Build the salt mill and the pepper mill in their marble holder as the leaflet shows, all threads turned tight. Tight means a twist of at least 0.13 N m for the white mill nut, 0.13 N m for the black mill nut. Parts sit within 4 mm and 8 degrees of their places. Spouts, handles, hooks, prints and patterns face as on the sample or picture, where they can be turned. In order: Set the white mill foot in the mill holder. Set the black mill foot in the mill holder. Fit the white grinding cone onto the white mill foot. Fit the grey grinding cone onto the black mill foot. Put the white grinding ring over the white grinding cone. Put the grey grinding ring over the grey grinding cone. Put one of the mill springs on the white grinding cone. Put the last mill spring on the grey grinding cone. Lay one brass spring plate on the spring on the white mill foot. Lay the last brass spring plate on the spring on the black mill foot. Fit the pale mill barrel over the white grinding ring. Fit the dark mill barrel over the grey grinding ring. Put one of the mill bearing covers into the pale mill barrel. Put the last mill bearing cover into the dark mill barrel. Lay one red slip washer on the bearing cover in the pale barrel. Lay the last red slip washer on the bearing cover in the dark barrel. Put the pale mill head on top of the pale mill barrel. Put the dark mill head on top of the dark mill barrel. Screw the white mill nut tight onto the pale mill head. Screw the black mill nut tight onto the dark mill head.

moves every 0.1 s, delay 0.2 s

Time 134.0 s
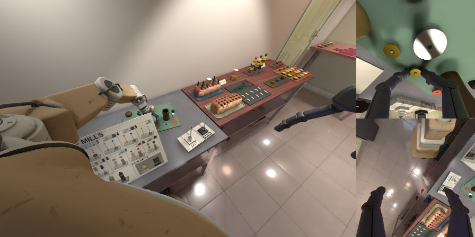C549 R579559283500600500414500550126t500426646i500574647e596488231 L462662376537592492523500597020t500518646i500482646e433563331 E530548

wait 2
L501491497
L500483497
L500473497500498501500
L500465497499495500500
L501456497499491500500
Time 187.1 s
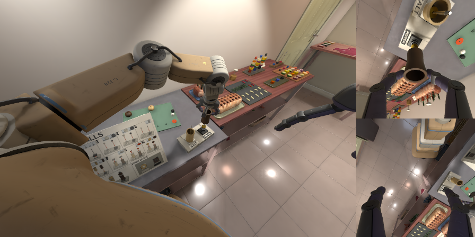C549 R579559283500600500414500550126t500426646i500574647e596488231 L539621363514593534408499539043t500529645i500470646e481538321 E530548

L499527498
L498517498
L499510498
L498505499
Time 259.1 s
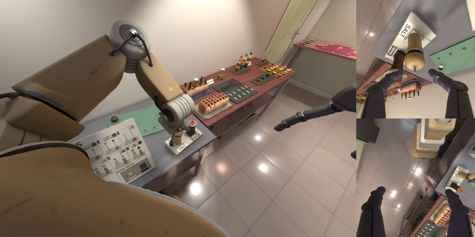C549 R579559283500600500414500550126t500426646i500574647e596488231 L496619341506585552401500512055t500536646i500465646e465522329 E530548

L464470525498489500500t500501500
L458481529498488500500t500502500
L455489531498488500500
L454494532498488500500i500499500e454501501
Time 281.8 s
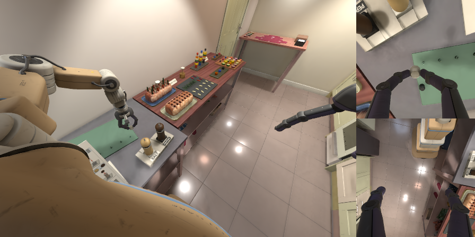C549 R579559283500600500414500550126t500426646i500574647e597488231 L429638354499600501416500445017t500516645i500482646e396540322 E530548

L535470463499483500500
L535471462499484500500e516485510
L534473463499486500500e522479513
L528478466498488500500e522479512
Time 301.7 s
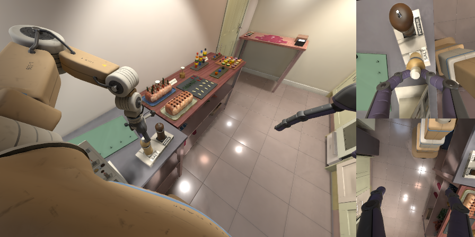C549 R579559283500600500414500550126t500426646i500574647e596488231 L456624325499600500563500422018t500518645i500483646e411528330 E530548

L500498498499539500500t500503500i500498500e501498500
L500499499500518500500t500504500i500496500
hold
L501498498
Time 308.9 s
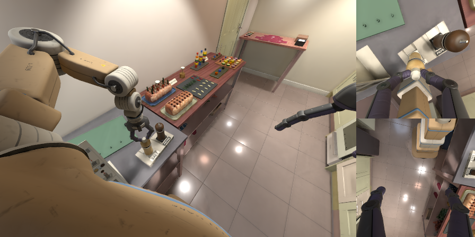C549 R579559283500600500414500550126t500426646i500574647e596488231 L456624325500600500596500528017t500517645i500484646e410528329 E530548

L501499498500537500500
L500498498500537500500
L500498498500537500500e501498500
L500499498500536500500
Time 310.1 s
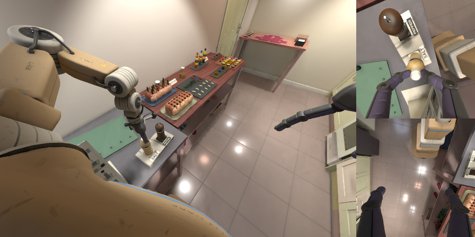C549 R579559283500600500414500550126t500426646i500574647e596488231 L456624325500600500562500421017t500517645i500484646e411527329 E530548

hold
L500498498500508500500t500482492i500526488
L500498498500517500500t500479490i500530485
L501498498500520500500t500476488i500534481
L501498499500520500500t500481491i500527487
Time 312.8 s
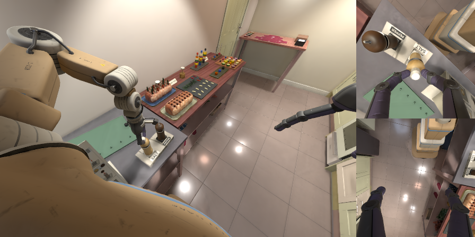C549 R579559283500600500414500550126t500426646i500574647e596488231 L456622325500600500507500400023t500520645i500481646e410527329 E530548

L486487515500463501500i500497500e487495493
L483493519500455500500t500503500i500497500e486501492
L482500520500452500500i500498500e486504493
L482505519500452500500t500502501i500498500
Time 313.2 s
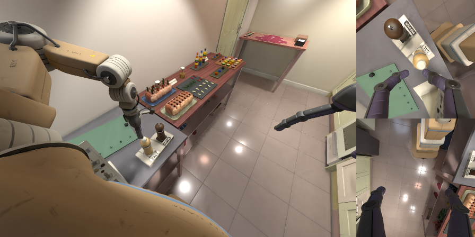C549 R579559283500600500414500550126t500426646i500574647e596488231 L452616329500600500543500410028t500523645i500478646e405524326 E530548

L483508518501451501500i500498500
L485509517501452501500t500502500i500498500
L485510516501451501500t500501500
L486511515501452500500t500501500i500499500
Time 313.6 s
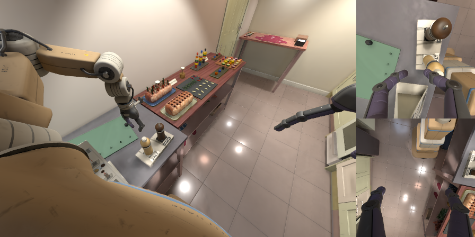C549 R579559283500600500414500550126t500426646i500574647e597488231 L444619339500600499595500469034t500525646i500475646e398528323 E530548

L486511515501452500500i500499500e500505500
L486511514501452501500
L487510515501452501500
L487510514501452500500
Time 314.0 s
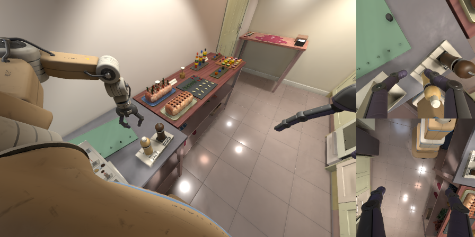C549 R579559283500600500414500550126t500426646i500574647e597488231 L438624347500600499592500540036t500527646i500474646e397531322 E530548

L487511514501451500500
L486511514501451500500
L486511514501452500500
L486511514501452500500e505505503
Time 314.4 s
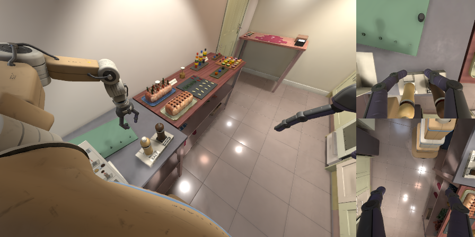C549 R579559283500600500414500550126t500426646i500574647e597488231 L432629353500600499550501587036t500527646i500474647e397534322 E530548

L487511513501453501500e507504505
L487511514501452501500
L486511514501451500500
L486510513501452500500
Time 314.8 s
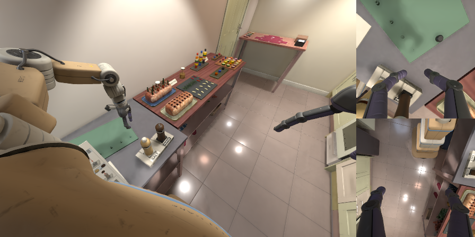C549 R579559283500600500414500550126t500426646i500574647e597488231 L426636360499600499471500596036t500527646i500474647e399537324 E530548

L485512513500452500500
L485512514501452500500
L485513515501452501500
L484513515501452501500
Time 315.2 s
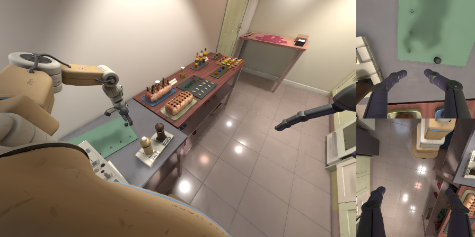C549 R579558283500600500414500550126t500426646i500574647e597488231 L420640366500600499420501560036t500527646i500474647e401541325 E530548

L484514516501451500500
L483515516501452500500
L486514513501460500500
L488512510501468501500e536525507
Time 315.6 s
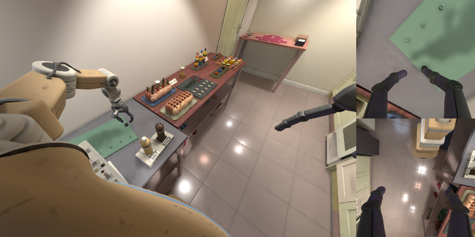C549 R579558283500600500414500550126t500426646i500574647e597488231 L413647373500600499400500491036t500527646i500474647e407548327 E530548

L492507506501478501500e534522505
L496502504501487501500e525517502
L498500500501494501500
hold
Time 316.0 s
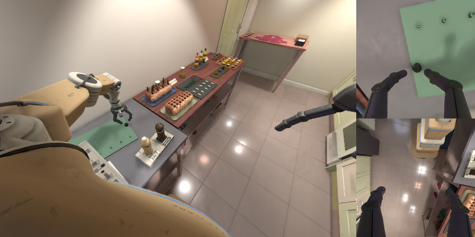C549 R579559283500600500414500550126t500426646i500574647e597488231 L407654379500600499418500443036t500527646i500474647e422560330 E530548

hold
hold
hold
hold
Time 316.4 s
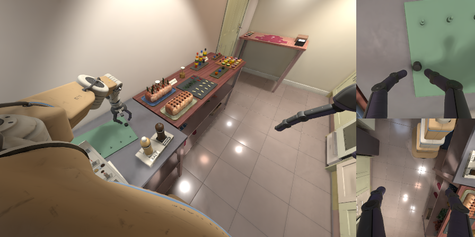C549 R579558283500600500414500550126t500426646i500574647e597488231 L407654380499600500419499441036t500527646i500474647e422560330 E530548

L501497496
L500496495
hold
hold
hold
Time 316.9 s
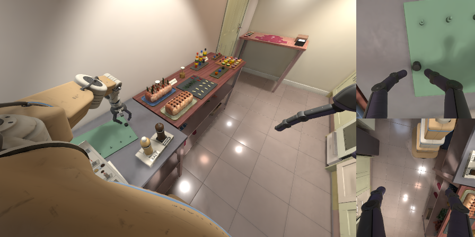C549 R579559283500600500414500550126t500426646i500574647e597488231 L407653379499600500420499441036t500527646i500474647e421559330 E530548

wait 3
L501501496500500499500
L500505495
L500509495
L500512496
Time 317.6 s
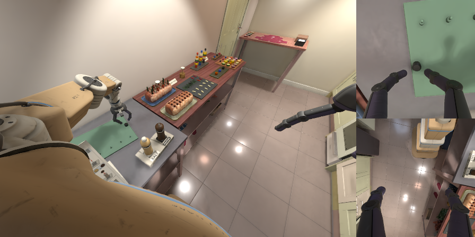C549 R579558283500600500414500550126t500426646i500574647e597488231 L407654379500600500419500441036t500527646i500474647e422560330 E530548

L501510496
L500506496t500495500i500505500
L501502497
L501500497t500495500i500505500
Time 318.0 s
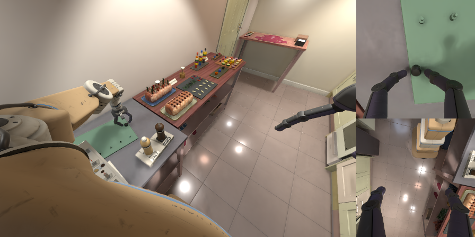C549 R579558283500600500414500550126t500426646i500574647e597488231 L407660379500600499419500441036t500526646i500474647e424565328 E530548

L500499497t500495500i500505500
L500499497t500495500i500505500
Lt500495500i500505500
L501498497t500497499i500505499
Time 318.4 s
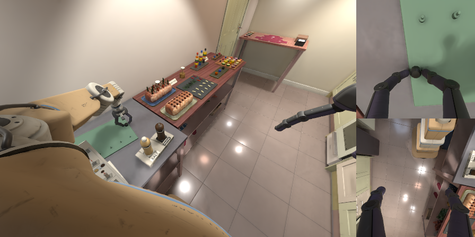C549 R579558283500600500414500550126t500426646i500574647e597488231 L406661379500600500419500441023t500520646i500480647e425566328 E530548

Lt500490496i500515494
Lt500484493i500525489
Lt500483492i500526487
Lt500482492i500527488
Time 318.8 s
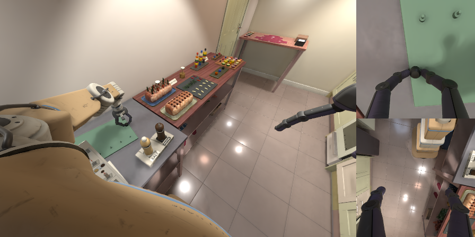C549 R579559283500600500414500550126t500426646i500574647e596488231 L407661379500600500419500441020t500518646i500481647e425567328 E530548

Li500526488
L501491497
L502484496
L509479493500498500500e489479505
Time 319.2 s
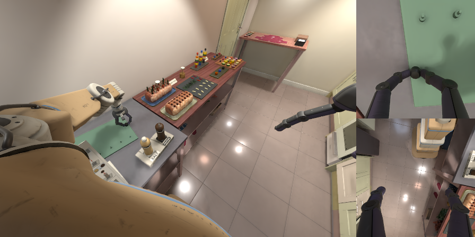C549 R579558283500600500414500550126t500426646i500574647e597488231 L407661379500600500419500441018t500517645i500482646e424566328 E530548

L518475490500496500500e473471503
L531471488499494500500e467470497
L540468487500493500500
L545469486500491500500
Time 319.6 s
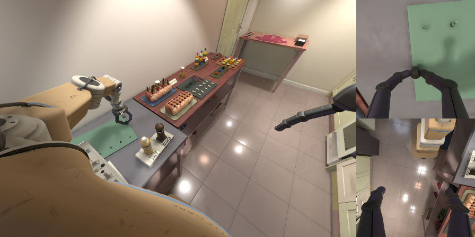C549 R579559283500600500414500550126t500426646i500574647e597488231 L412653377500600500422500437018t500517645i500482646e413555329 E530548

L546471485500490500500
L545474484499490500500
L544474482499490499500e507491504
L542474480500489499500e509485507
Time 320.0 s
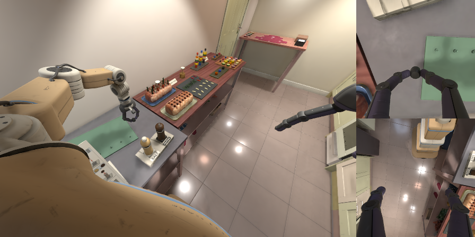C549 R579559283500600500414500550126t500426646i500574647e597488231 L431640372499600501431500427018t500517645i500482646e409549328 E530548

L541474478500489500500e513482508
L541474475499489500500e517481509
L541476474499490499500e518479508
L540476473499490499500e520477507
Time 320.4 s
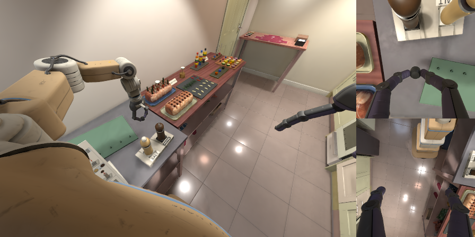C549 R579558283500600500414500550126t500426646i500574647e596488231 L447630365500600501442501419018t500517645i500482646e411543330 E530548

L538477473499490500500e524476507
L533481476499492500500e523479506
L527486480500494500500e521482504
L519492486500496500500e517486502
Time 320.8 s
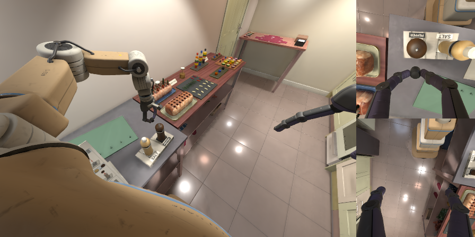C549 R579559283500600500414500550126t500426646i500574647e597488231 L465621353500600501456500410018t500517645i500482646e421532333 E530548

L511497490e512492501
L505497495
hold
hold
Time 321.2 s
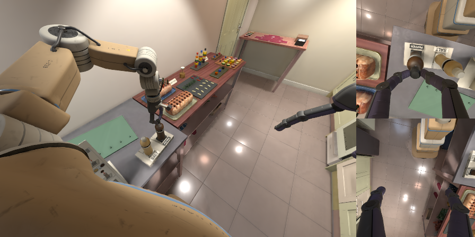C549 R579558283500600500414500550126t500426646i500574647e596487231 L472617349499600501460500408018t500517645i500482646e425527334 E530548

hold
L501499498500499500500
hold
hold
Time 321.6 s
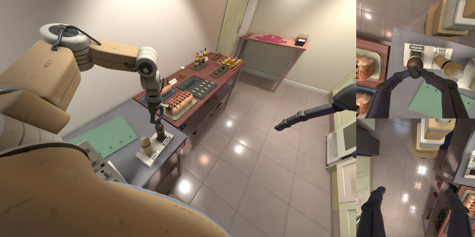C549 R579558283500600500414500550126t500426646i500574647e596488231 L472617348500600500460500408018t500517645i500482646e426527334 E530548

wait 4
L499499500
hold
hold
hold
